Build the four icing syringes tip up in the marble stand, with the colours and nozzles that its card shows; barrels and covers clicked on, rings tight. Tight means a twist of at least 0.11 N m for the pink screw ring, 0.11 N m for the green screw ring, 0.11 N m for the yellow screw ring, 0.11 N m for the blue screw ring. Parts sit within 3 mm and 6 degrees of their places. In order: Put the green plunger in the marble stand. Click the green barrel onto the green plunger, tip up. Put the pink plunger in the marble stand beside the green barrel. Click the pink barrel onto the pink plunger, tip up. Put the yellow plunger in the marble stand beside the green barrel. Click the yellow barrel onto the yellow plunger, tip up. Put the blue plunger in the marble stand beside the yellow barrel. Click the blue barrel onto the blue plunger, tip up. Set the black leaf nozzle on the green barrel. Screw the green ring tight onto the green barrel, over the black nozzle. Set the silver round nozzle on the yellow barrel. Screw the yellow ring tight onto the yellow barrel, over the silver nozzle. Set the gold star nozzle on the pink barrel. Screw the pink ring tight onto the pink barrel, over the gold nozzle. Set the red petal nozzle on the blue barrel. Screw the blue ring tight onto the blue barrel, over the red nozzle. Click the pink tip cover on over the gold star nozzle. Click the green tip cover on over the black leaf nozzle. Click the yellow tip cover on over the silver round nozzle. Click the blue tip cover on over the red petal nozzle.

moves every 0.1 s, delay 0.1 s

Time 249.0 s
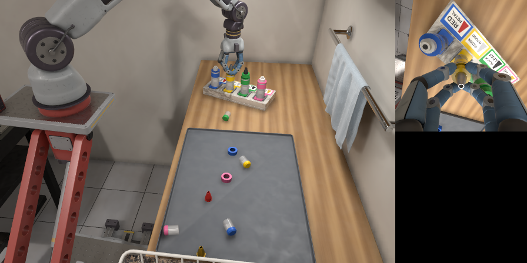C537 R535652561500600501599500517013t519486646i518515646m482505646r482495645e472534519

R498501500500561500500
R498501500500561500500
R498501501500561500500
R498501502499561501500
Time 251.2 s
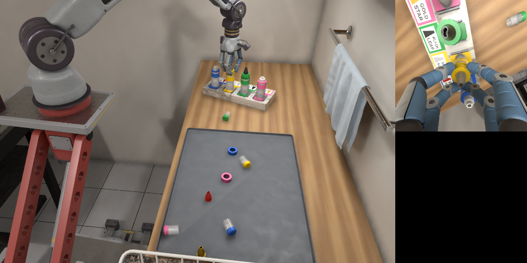C537 R534652563500600500438500422020t519482646i518518647m482506646r482494646e471534520

R499500498500447500500t499494500i500506500m500516501r500485501
R499500498500444500500t500499500i500501500m500508501r500492501
R499500498500444500500t500502501i500498501m500501501r500498501
R500500497500444499500t500503500
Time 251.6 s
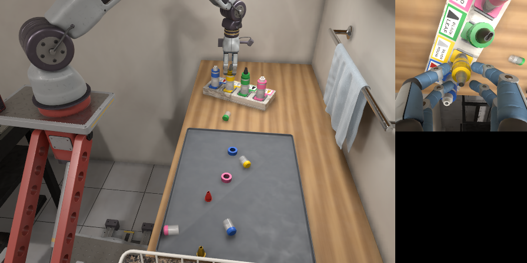C537 R534652562500600500505500400034t518475646i518525646m482523646r482478646e471533520

R501500497500445499500t500503500i500497500r500501500
R501500498500451500500i500498500
R501500499500460501500
R501501500500476500500
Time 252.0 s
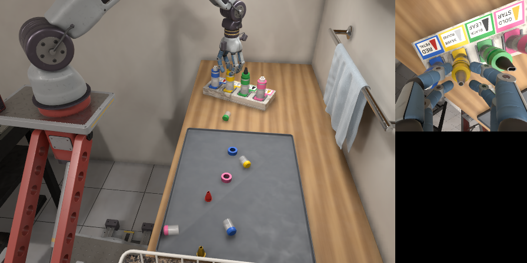C537 R534651561500600500573500432028t518478646i518522647m482522647r482478647e471533519

R501500500500490500500
hold
hold
Rt500501500i500498500m500498500r500501500
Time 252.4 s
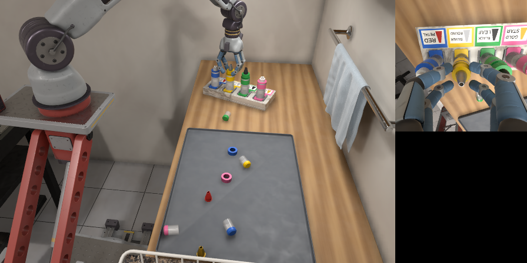C537 R534652561500600500586500450027t518479646i518521647m482522647r482478646e472533519

Rt500504500i500495500m500494500r500505500
Ri500495500
Rt500504500i500495500m500494500r500505500
R500501500t500499500i500500499m500494500r500505500
Ri500500499m500494500r500505500
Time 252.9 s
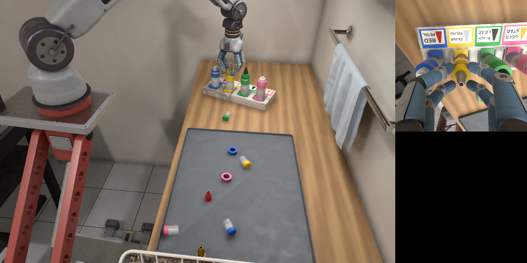C537 R534652561500600500586500449021t518481647i518518647m482516647r482483646e472533519

Rm500494500r500505500
R500501500m500494500r500505500
Rm500494500r500505500
Rm500495499r500505500
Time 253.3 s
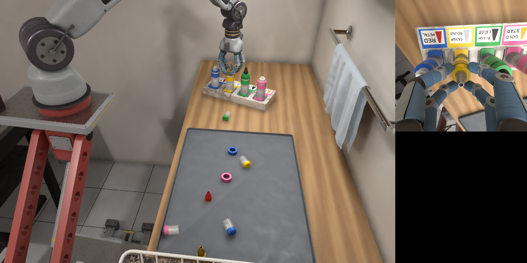C537 R534652561500600500586500449023t518480646i518519646m482509647r482488647e472533519

R500500500500500499500r500505500
Rr500503500
Rt500506498i500492498m500491496r500508496
Rt500512496i500484494m500483492r500515492
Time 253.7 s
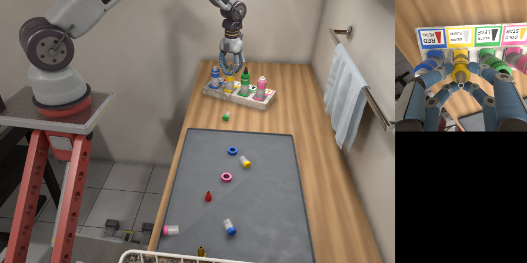C537 R534652561501600500586499449023t518480646i518519646m482506647r482492647e472533519

Rt500513495i500482493m500481490r500517490
Ri500483493m500481490r500517491
R499500500t500509497i500486495m500484492r500514493
Ri500487495
Ri500486495r500515493
Rt500511496i500483493m500481490r500517491
Rt500512495i500481492m500479489r500519490
Rt500513495i500480491m500479488r500520489
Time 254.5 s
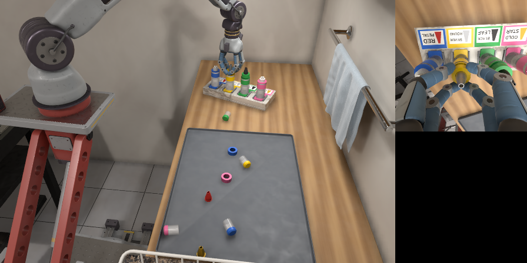C537 R534652561501600500586499449016t519484646i518516646m482505646r482494646e472533520

R499500500500507501500m500478488
R499500500500519501500t499512495
R498500500500529500500
R498501500500535500500
